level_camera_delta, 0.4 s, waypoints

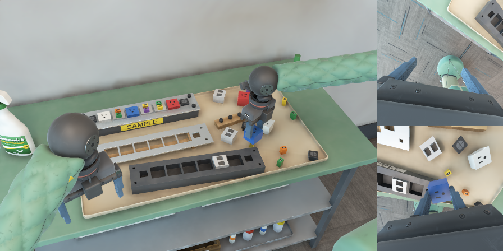R 226 882 874, 0 100 1, 74 0 67, 44. L -199 691 459, 0 100 0, 83 0 55, 110. Camera 1004, 1 70 71, 100 -1 0

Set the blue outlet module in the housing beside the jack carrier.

R423500460500447500487 L500500500500500500500
